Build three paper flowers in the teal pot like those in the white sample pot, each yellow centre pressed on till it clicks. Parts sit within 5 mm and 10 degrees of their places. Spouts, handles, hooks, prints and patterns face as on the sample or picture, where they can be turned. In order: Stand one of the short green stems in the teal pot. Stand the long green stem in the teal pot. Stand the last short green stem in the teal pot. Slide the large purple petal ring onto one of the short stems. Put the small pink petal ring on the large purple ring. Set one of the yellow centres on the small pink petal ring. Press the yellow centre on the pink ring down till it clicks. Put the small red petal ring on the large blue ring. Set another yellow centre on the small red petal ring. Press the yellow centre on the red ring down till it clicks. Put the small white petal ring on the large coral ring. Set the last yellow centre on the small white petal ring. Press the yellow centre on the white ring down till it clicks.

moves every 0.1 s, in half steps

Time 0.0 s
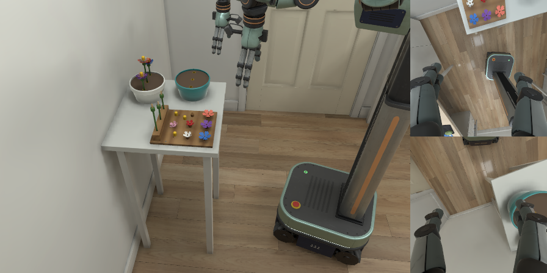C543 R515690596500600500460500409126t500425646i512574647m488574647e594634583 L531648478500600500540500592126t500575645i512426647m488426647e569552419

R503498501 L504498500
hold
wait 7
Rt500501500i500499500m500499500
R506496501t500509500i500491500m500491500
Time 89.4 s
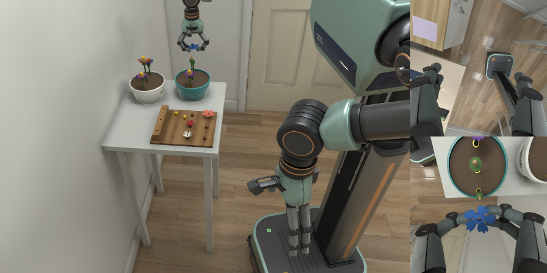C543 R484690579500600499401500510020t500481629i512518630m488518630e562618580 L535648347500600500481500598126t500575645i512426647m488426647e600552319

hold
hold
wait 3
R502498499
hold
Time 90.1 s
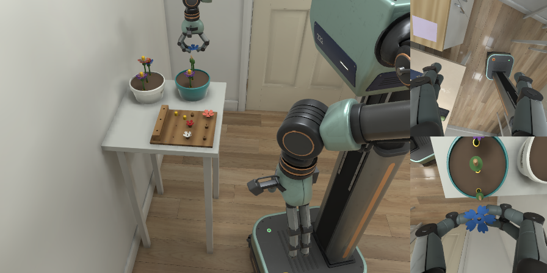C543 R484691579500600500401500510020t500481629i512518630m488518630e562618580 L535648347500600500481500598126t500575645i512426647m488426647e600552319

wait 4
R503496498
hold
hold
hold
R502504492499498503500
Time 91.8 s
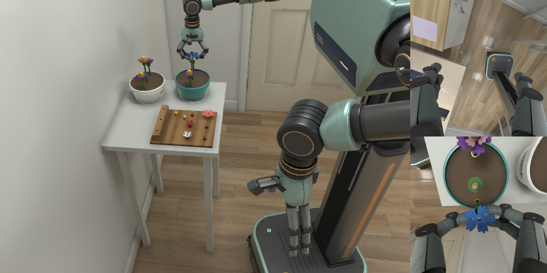C543 R483696574497600498400497509020t500481629i512518630m488518630e563624577 L535648347500600500481500598126t500575645i512426647m488426647e600552319

hold
hold
R502502499
R502508499
R503512501
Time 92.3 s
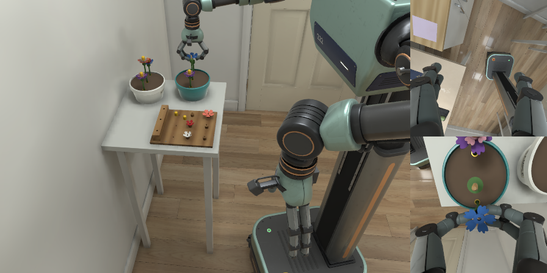C543 R483698574497600498400497509020t500481629i512518630m488518630e563625577 L535648346500600500481500598126t500575645i512426647m488426647e600552319

R503516501
R506518501
R508520502t500499500i500501500
R508512502t500496501i500504501m500504501
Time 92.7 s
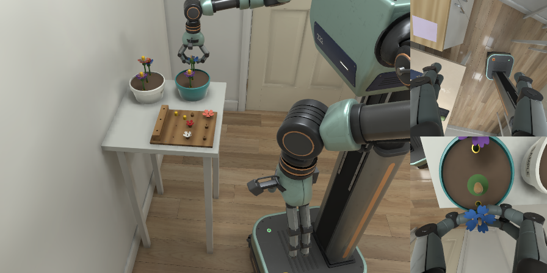C543 R483702574497600498400497509021t500480629i512519630m488519630e563628575 L535648346500600500481500598126t500575645i512426647m488426647e600552319

R504504500t500490501i500510501m500510501
Rt500487501i500513501m500513501
Rt500489501i500511501m500511501
hold
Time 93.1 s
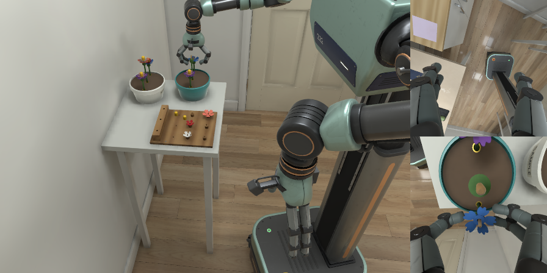C543 R483702574497600498400497509046t500468631i512531632m488531632e563629575 L535648346500600500481500598126t500575645i512426647m488426647e600552319

hold
hold
Ri500501500
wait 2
R503482501
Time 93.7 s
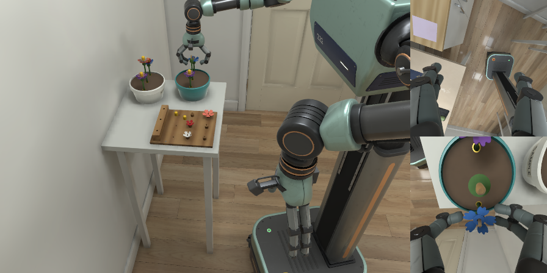C543 R483702574497600498400497509049t500466631i512533632m488532632e563628575 L535648346500600500481500598126t500575645i512426647m488426647e600552319

R503464501501498502500
R503446498501494502500
R502438496500488500500t500504499i500496499m500496499
R502436492502470499500t500505499i500495499
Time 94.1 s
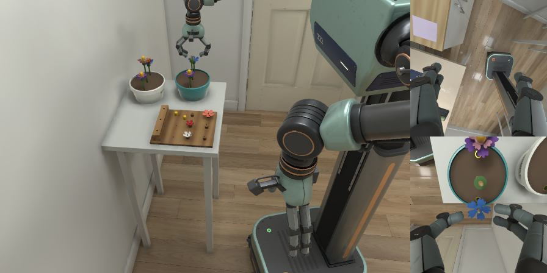C543 R483691574497600499400497502046t500468631i512531631m488531632e564619580 L535648347500600500481500598126t500575645i512426647m488426647e600552319

R501438483502452499500t500504499m500496499
R501446468502442499500t500502499i500496499m500496499
R501458457502440499500t500504499i500498499m500498499
R499472446502440499500t500507498i500496499m500496499
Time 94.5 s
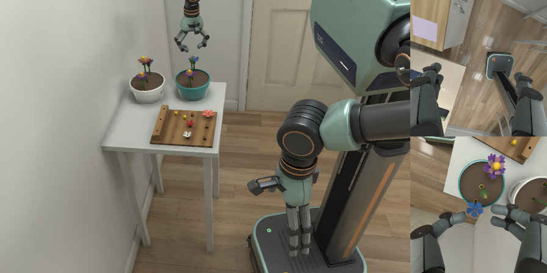C543 R483681567498600499408498461038t500472629i512527630m488527630e562611583 L535648346500600500481500598126t500575645i512426647m488426647e600552319

R498482437502438496500t500502499i500498499m500498499
R498496428502438496500t500504499i500495499m500495499
R498506421502440499500t500497501i500501501m500501501
R497516417500440500500
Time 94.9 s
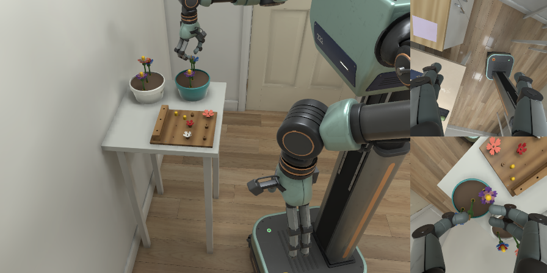C543 R482681551499600500434500424033t500475629i512525630m488525630e559628574 L535648347500600500481500598126t500575645i512426647m488426647e600552319

R498524414500440500500
R499532411500440500500i500501500m500501500
R498540409500438500500
R497546412500438500500
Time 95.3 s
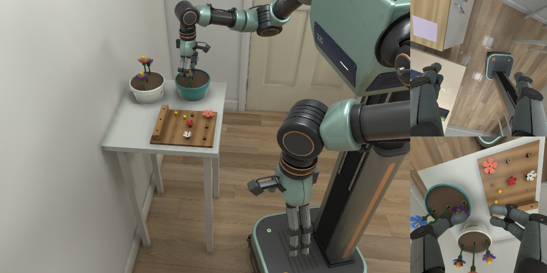C543 R481689532500600500474499403037t500472629i512526631m488526631e556647557 L535648346500600500481500598126t500575645i512426647m488426647e600552319

R498552414502440499500
R498556418500440500500
R499562423500438500500
R498566433501438502500
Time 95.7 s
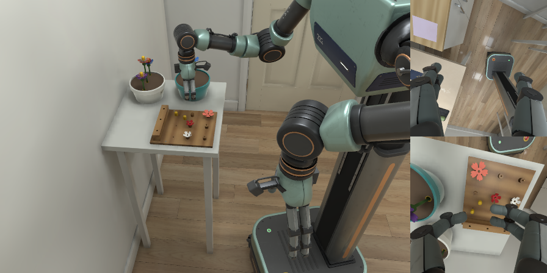C543 R480701515501600500518500402037t500472629i512526631m488526631e555660535 L535648346500600500481500598126t500575645i512426647m488426647e600552319

R498566440501438502500
R499564453500438500500
R500564462498440501500
R501558476498446501500
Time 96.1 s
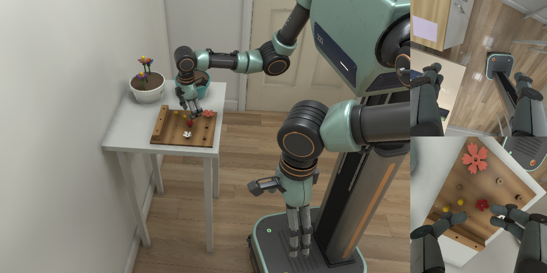C543 R480715505500600500558500419037t500472629i512526631m488526631e557664520 L535648346500600500481500598126t500575645i512426647m488426647e600552319

R501548487500456500500
R501536497501474502500
R502526499499488503500
R502514503
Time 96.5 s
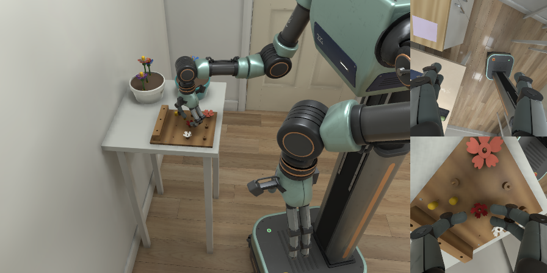C543 R480723504500600500572500430037t500472629i512526631m488526631e558665517 L535648346500600500481500598126t500575645i512426647m488426647e601552319

hold
R501498502500500500500
hold
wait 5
R500500504
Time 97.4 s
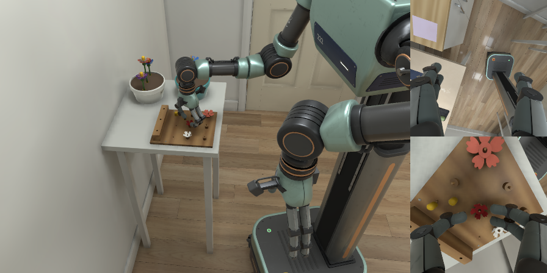C543 R480723504500600500572500430037t500472629i512526631m488526631e558665517 L535648346500600500481500598126t500575645i512426647m488426647e600552319

hold
hold
hold
R501510502
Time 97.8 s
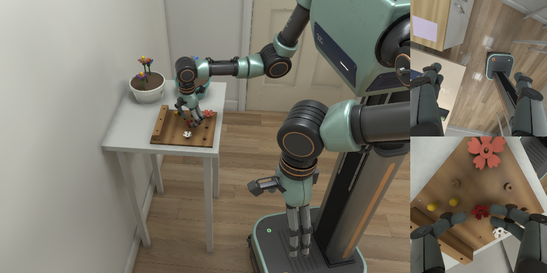C543 R479723504500600500572500430037t500472629i512526631m488526631e558665518 L535648346500600500481500598126t500575645i512426647m488426647e600552319

R501522502
R503524501
R503520501t500505500i500496500m500496500
R504514502t500506500i500495500m500495500
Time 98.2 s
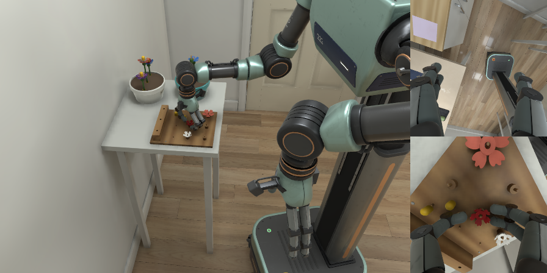C543 R480728504500600500572500430035t500473629i512526631m488526631e558665517 L535648346500600500481500598126t500575645i512426647m488426647e600552319

Ri500495500m500495500
R501500502t500503500i500495500m500495500
Ri500497500m500497500
Rt500502500
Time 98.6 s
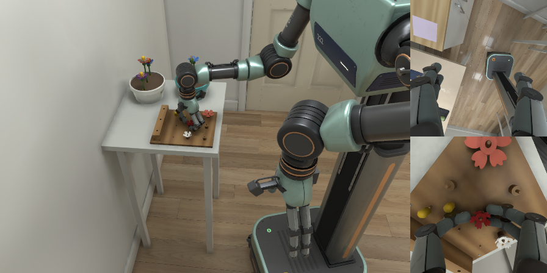C543 R480729504500600500572500430025t500478630i512520631m488520631e558665517 L535648346500600500481500598126t500575645i512426647m488426647e600552319

Rt500500499i500498499m500498499
Rt500501500i500499500m500499500
Rt500500499i500498500m500499500
Rt500501500i500500501m500500501
Ri500501500
R501496502i500501500
R501484502
R501468502500502500500
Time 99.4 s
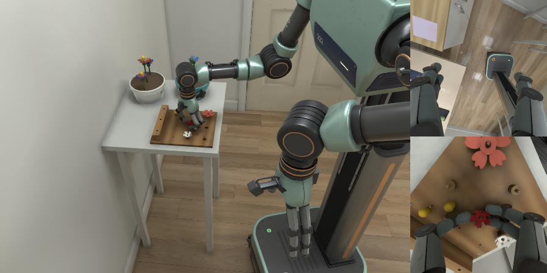C543 R479728504500600500572500430022t500480629i512519631m488519631e558665517 L535648346500600500481500598126t500575645i512426647m488426647e600552319

R502452503500512500500
R503442508500526500500
R503436517500542500500
R504432526500554500500
